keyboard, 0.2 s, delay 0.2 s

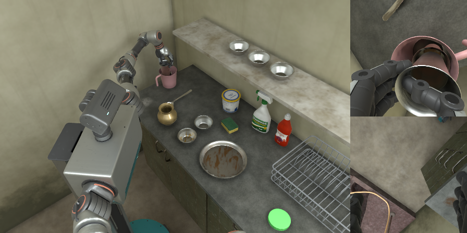R 89 969 265, 0 100 0, 15 0 99, 126, tips 0 -75 145, 23 74 147, 0 74 147, -23 74 147. L -138 1160 1643, 28 96 3, -96 28 -5, 0, tips 0 0 138, 23 -4 142, 0 -12 147, -23 -6 142. Base. Camera 1337, -6 71 70, 100 8 0

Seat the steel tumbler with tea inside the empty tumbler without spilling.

L> f11
